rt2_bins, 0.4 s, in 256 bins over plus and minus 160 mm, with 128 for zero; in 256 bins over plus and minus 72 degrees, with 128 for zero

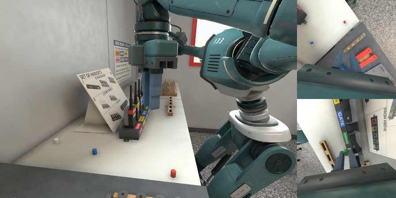R 424 -221 178, 0 1 -100, 100 -2 0, 15. L 329 395 252, 0 0 -100, -57 82 0, 22. Base. Camera 288 727 346, 13 -96 -26, -99 -14 2

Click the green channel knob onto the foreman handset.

0 148 129 120 128 129 128 255 128 128 128 128 128 128 205 128 128 128
